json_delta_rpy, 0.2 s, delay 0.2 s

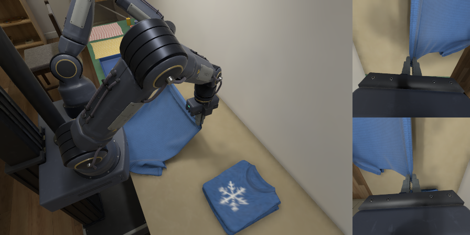R 459 -164 958, -5 -1 -100, 100 0 -5, 5. L 460 155 959, -5 0 -100, -100 1 5, 5. Base. Camera 168 -583 1559, 27 60 -75, 90 -43 -2

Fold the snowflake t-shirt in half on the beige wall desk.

{"right": {"position": {"x": 13.2, "y": -0.4, "z": -12.5}, "rotation": {"roll": 0.0, "pitch": 0.8, "yaw": 0.0}, "grip": 0.06}, "left": {"position": {"x": 13.0, "y": -0.3, "z": -12.5}, "rotation": {"roll": -0.2, "pitch": 0.9, "yaw": 0.0}, "grip": 0.06}}
